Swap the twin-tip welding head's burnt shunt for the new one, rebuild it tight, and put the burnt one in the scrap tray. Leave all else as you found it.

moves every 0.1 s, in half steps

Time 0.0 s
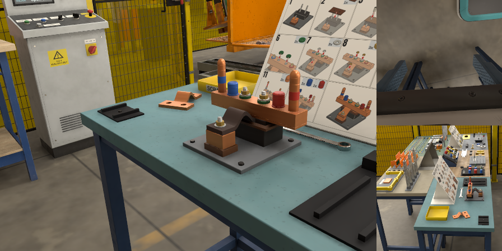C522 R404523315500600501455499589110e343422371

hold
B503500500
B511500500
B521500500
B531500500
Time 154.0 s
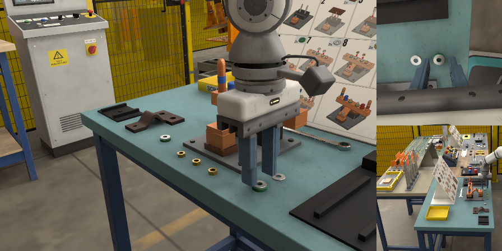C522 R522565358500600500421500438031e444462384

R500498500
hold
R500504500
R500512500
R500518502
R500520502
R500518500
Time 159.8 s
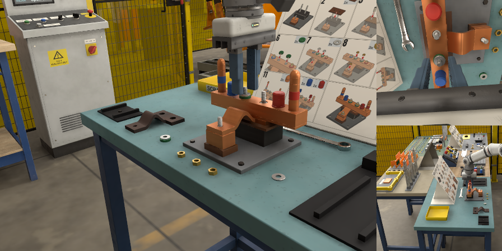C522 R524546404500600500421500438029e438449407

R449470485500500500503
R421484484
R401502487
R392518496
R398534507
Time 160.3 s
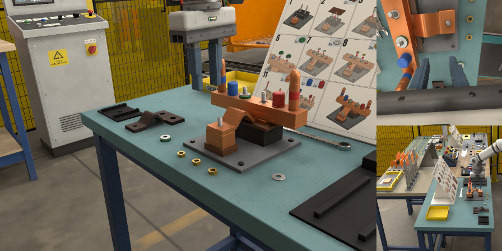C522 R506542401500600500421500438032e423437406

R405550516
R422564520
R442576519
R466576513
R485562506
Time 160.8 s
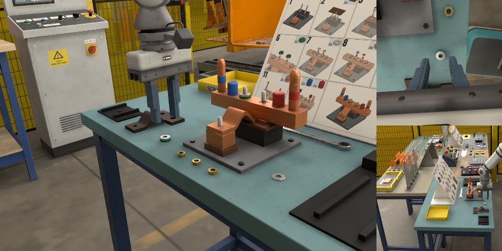C522 R486559405500600500421500438032e420434408

R494538503
hold
hold
hold
R500508500
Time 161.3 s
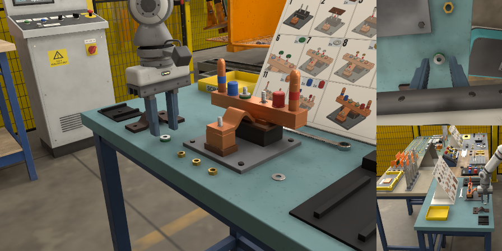C522 R485564405500600500421500438032e423436408

R500518500
R500524500
R500520500
R500512500
hold
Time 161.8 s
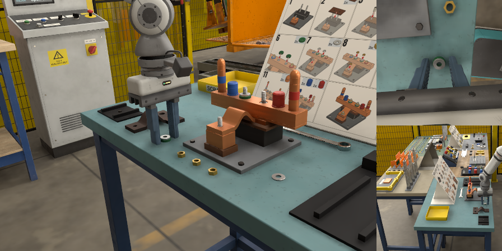C522 R485569405500600500421500438032e426438408

hold
R500500500502500500468
hold
hold
hold
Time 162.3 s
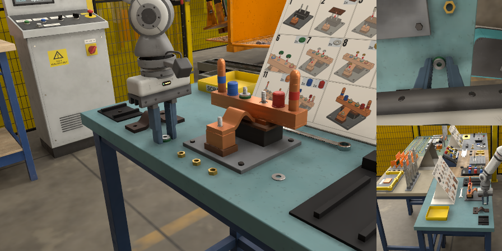C522 R485569405500600501421500439021e426438408

hold
hold
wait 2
R502478500
R506454499
R517428495
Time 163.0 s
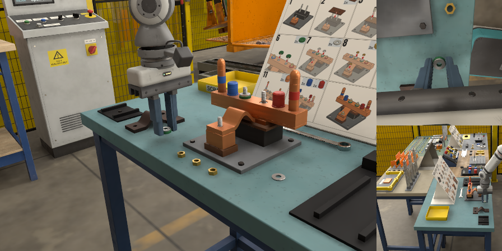C522 R486564405500600500421500438021e423436408

R531416491
R553414488
R570424483
R586440481
R596454479
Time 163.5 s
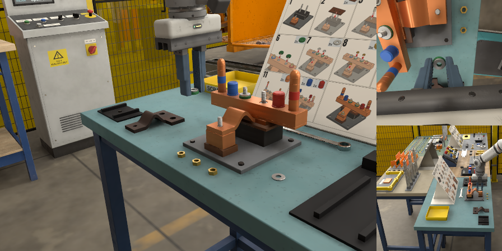C522 R503544402500600501421500438021e422436407

R602466479
R604478476
R600492477
R592504478
R567514486498502498500
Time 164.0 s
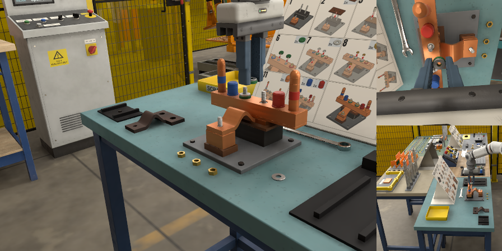C522 R527540396499600501421500438021e438450404

R539520492
R516514498500500498500
hold
hold
hold
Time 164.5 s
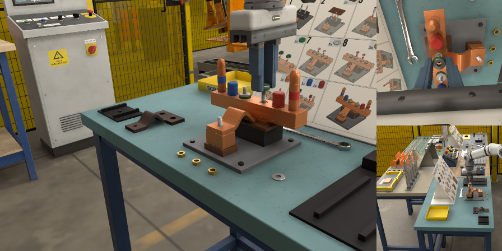C522 R531543395500600500421500439021e443454403

R500510500
R500518500
R500516500
hold
hold
hold
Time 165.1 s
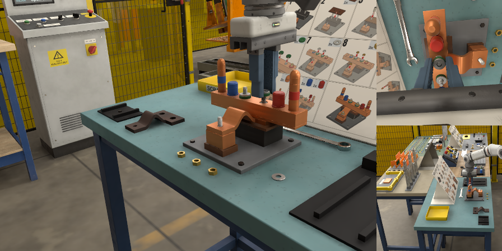C522 R531546395500600500421500439021e443455403

R500506500
R500514500
R500518500
R500516500
R500510500
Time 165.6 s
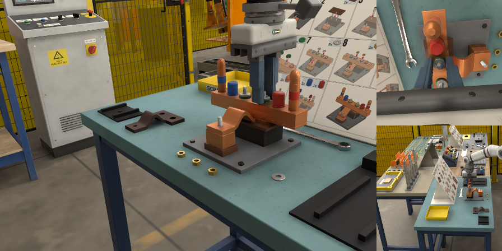C522 R531549395500600500421500439021e444456403

hold
hold
R500502500500500500510
R500502500500500500508
hold
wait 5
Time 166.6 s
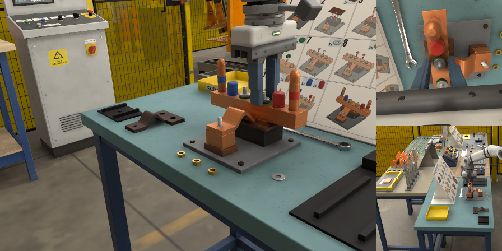C522 R531549396500600500421500439028e444457403

hold
hold
R498494498
R498478498
R495464495500508500500
R488460486500522500500
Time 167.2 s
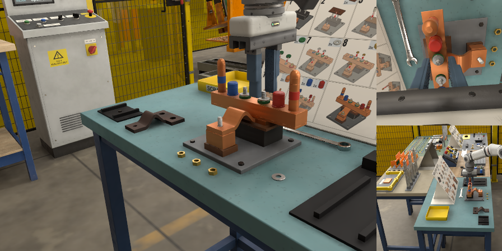C522 R530544395500600500419500442029e443455403

R478470463500546500500
R468484436500572500500
R471504415500588500500
R486520407500596500500
R505538410500598500500
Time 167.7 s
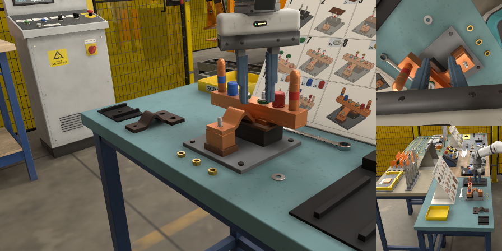C522 R525543379500600500400500498029e439452396

R520556420500600500500
R525570438500596500500
R524578458500592500500
R516570475500574500500
R508554489500550498500
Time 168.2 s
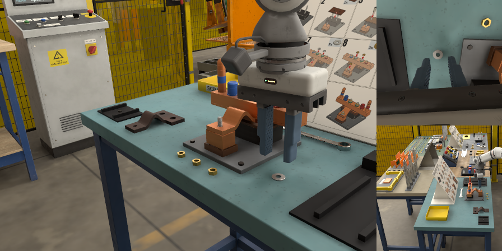C522 R530561364499600500433499574029e447465387

R503532495500526498500
R498514500
R500504500500502500500
hold
hold
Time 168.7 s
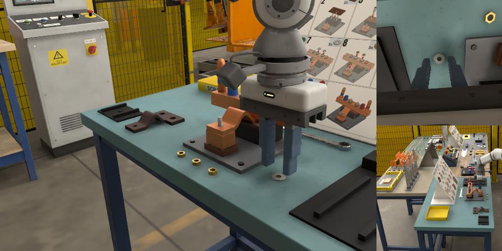C522 R530565364500600500439500579029e449467387

R500506502
R500516502
R500522500
R500520500
R500512500
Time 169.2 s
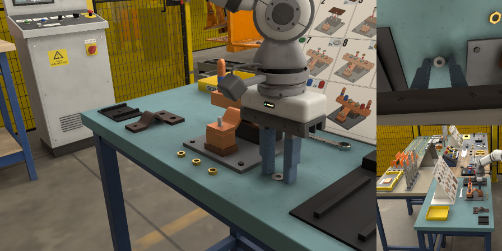C522 R530568364500600500439500579029e450469387

hold
hold
R500500500500500500471
hold
hold
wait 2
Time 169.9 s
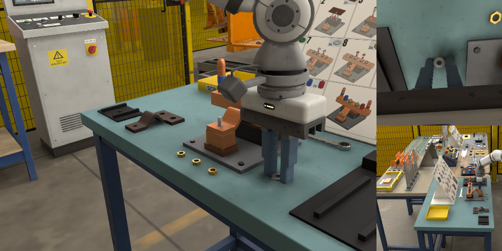C522 R530569364500600500438500579019e450469387

hold
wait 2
R498480500
R495456505
R483430521
R468422539
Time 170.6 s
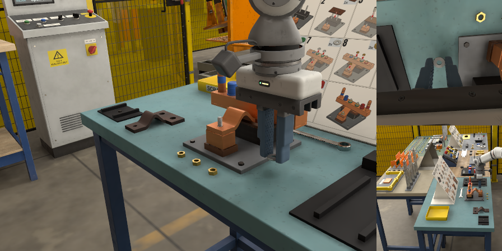C522 R528559367500600500438500579019e447464388

R452428556
R439444568
R434464575
R438482572
R454500556
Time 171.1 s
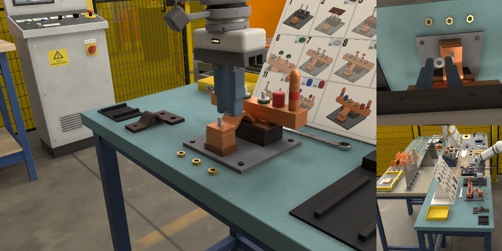C522 R513549384500600500439500579018e434446397

R473512534
R488512514
hold
hold
hold
R500508500
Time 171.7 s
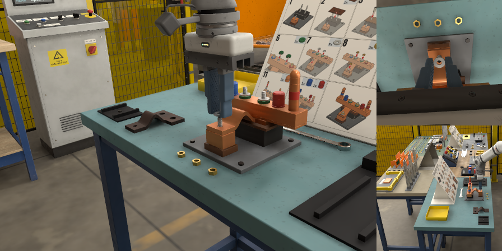C522 R511550387500600500439500579018e432444399

R500514500
R500512500
hold
hold
R500506500
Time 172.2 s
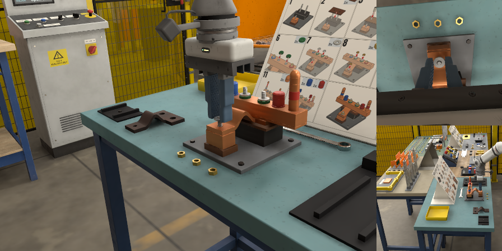C522 R511552387500600500439500579018e433445399

R502512500
R500516500
R500514500
hold
R500504500
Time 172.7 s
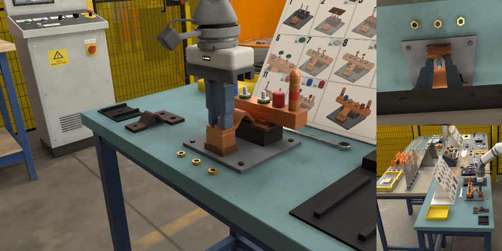C522 R511555387500600500439500579018e434446399

hold
hold
R500502500500500498510
R500502500500500498508
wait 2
R500494502
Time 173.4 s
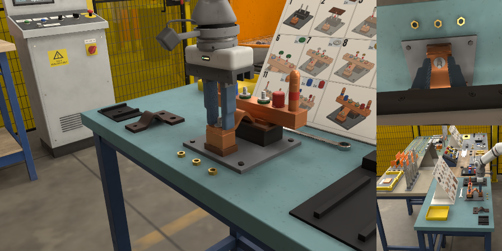C522 R511555387500600500438500579026e434446399

R500480500
R497470490
R492472475
R487490453500500500497
R482514432
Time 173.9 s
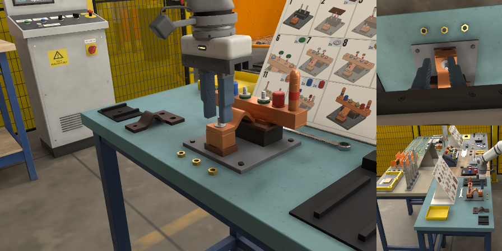C522 R510551382501600500438500579026e431444397

R479536430
R483554444
R491558467
R496548486
R497530496
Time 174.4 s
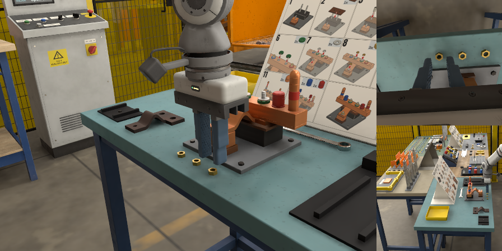C522 R506563370501600500438500579023e434448391

R500512500
hold
hold
R500508500
R500516498500502502500
R498522498
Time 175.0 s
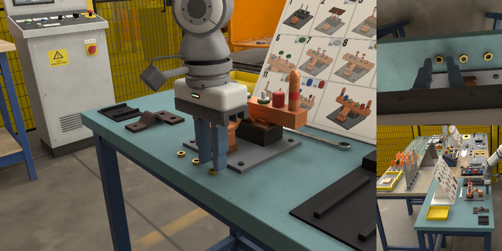C522 R506566370500600500439500579023e436450390

R500520498
R498512500
hold
hold
R500500500500500500476
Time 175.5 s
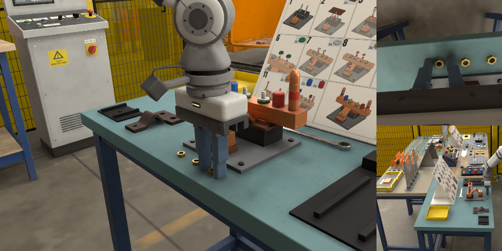C522 R506568370500600500439500579023e437451390

R500500500
hold
hold
hold
hold
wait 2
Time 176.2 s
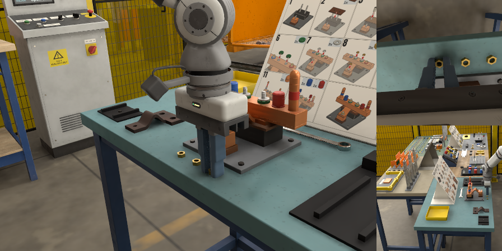C522 R506568370500600500439500579012e437451390

R500480500500480500500
R502458502500456500500
R509434509500428498500
R517426518498406500500
R527428528498396500500
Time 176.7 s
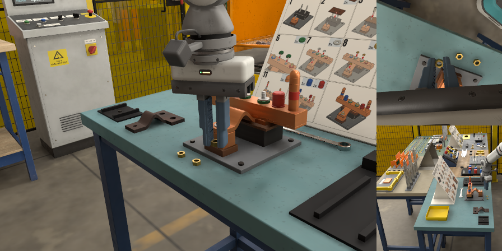C522 R508557372500600500410500544012e433446392

R534434535500394500500
R543444542500392502500
R548452549500392502500
R553464555500394500500
R555474556500394500500
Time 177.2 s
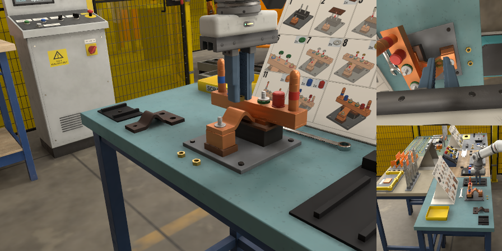C522 R519543383500600500412500453012e435447398

R557482556500394500500
R555492556500400500500
R541504542500424498500
R524514527500450498500
R512510510500476500500
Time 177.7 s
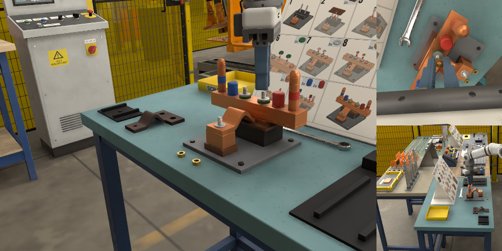C522 R530542395500600500468500405012e442454403

R505504503
hold
hold
hold
R500508498
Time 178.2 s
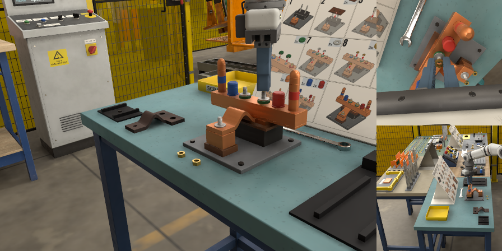C522 R531543396500600500471500404012e443455403

R500514498
R500512500
R500504500
hold
hold
R500504500
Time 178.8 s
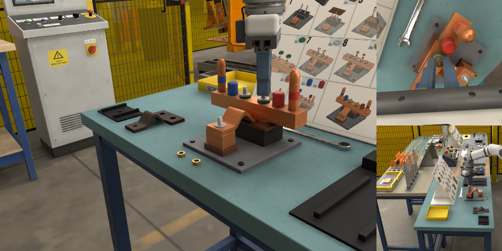C522 R531545395500600500471500404012e443455403

R500508500502506500500
R500508500502546500500
R500502500500590498500
R500502500500614498500
R500502500500618500500
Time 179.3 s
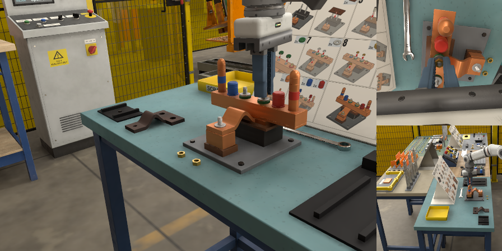C522 R531546395500600500427500431012e443455403

R500502500502618500500
R500502500502618500500
R500502500502620500500
R500502500500620500500
R500502500500618500500
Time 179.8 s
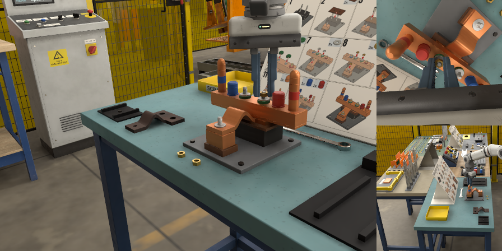C522 R531546395500600500404500529012e443456403

R500502500502618500500
R500502500502618498500
R502502500500618498500
R502502500500620500500
R502502500502620500500
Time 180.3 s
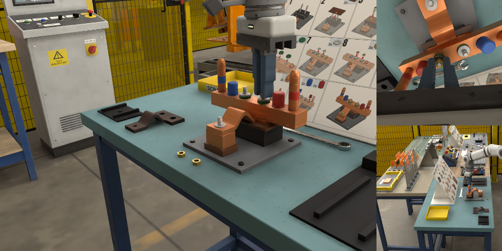C522 R531546395500600500467500594012e444456403

R502502500502618498500
R502502500502618498500
R502502500502618500500
R502502500502620500500
R502502500500620498500
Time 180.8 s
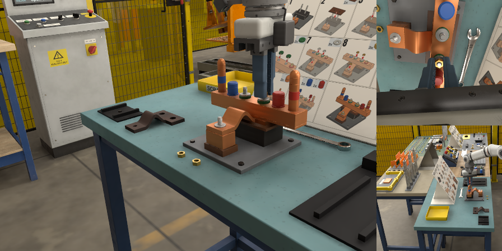C522 R531546395500600500565500576012e444456403

R500502500500618498500
R500502500500618498500
R500502500502618500500
R500502500502618500500
R500502500502620498500
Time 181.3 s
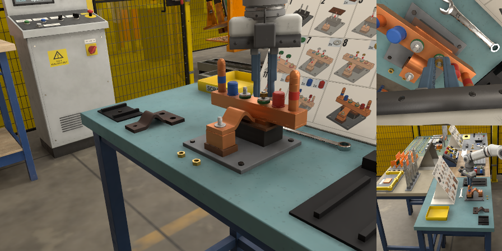C522 R531546395500600500596500471012e444456403

R500502500500620498500
R500504500500618500500
R500502500500618500500
R500502500500612498510
R500502500500572498505
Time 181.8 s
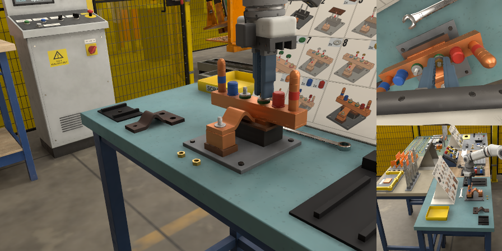C522 R531546395500600500532500405012e444456403

R500502500502528500500
hold
R500500498500500500500
hold
R500500500500492500500
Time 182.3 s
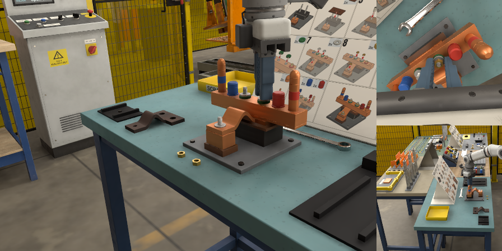C522 R531547395500600500511500401017e444456403

R500500500500452500500
R500498500500408500500
R500498500498382500500
R500498500498376500500
R500500500500376500500
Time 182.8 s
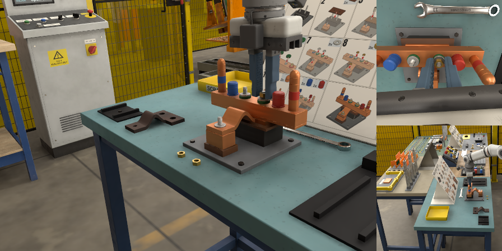C522 R531546395500600500576500435017e444456403

R500498500500376500500
R500498500500376500500
R500498500498376500500
R500500500498378502500
R498500500498378502500
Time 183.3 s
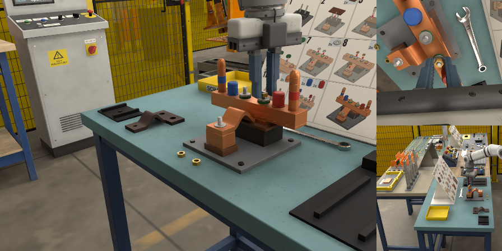C522 R531546395500600500593500538017e443456403

R500500500500376500500
R500498500500376500500
R500498498500376500500
R500498500498376500500
R500498500498378500500
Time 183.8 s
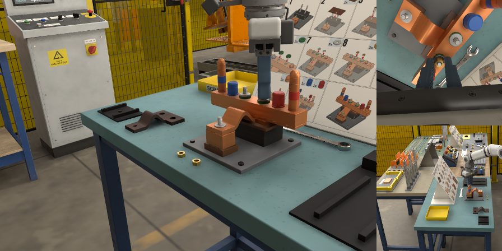C522 R531546395500600500520500598017e443455403

R498498500498378500500
R500500500498376502500
R500500500498376502500
R500500500500376500500
R498498500500378500500
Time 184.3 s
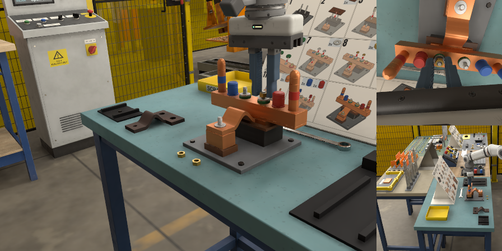C522 R531546396500600500416500554017e443456403

R498498498500378500500
R500498500498376500500
R500500500498376500500
R500498500498384500483
R500498500500426500500
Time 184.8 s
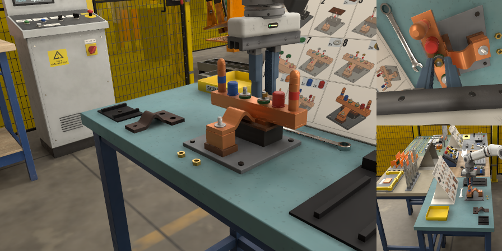C522 R531546395500600500412500452017e443455403

R500498500500470500500
hold
hold
hold
R500500500500548500500
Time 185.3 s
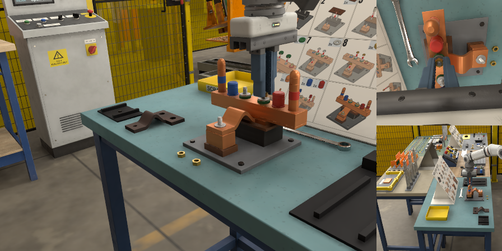C522 R531546395500600500419500441012e443455403

R500500500502596500500
R500500500502622500500
R500500500500624500500
R500500500500624500500
R500500500500622498500
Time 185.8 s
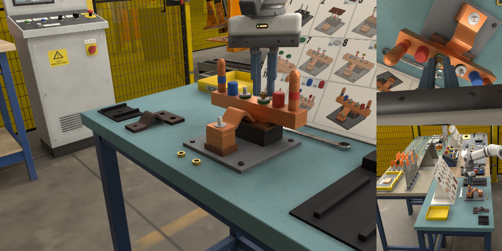C522 R531546395500600500406500534012e444456403

R500500500502622498500
R500500500502624498500
R500500500502624500500
R500500500500624500500
R500500500500624500500
